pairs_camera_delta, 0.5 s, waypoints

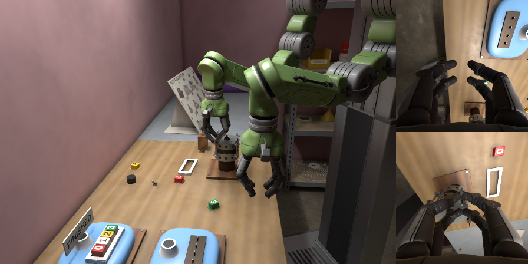R 65 17 1060, 8 89 46, -93 -10 35, 0, tips 18 -9 146, 18 8 147, -18 8 146, -18 -6 146. L 145 130 703, 3 93 37, -99 -2 14, 20, tips 18 18 147, 18 -18 147, -18 -18 147, -18 18 147. Base. Camera 563, -4 -93 -37

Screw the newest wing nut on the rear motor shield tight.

R: position x=+0 y=+1 z=+0 rotation rx=+0.0 ry=-0.3 rz=-0.2 grip=+26 thumb thumb_x=+0 thumb_y=-12 thumb_z=+0 index index_x=+0 index_y=+14 index_z=-1 middle middle_x=+0 middle_y=+12 middle_z=+0 ring ring_x=+0 ring_y=-14 ring_z=+0 | L: position x=+0 y=+0 z=+0 rotation rx=+0.0 ry=+0.1 rz=+0.1 grip=-1 thumb thumb_x=+0 thumb_y=+0 thumb_z=+0 index index_x=+0 index_y=+0 index_z=+0 middle middle_x=+0 middle_y=+0 middle_z=+0 ring ring_x=+0 ring_y=+0 ring_z=+0 | base forward=+0 left=+0 turn_left=+0.0
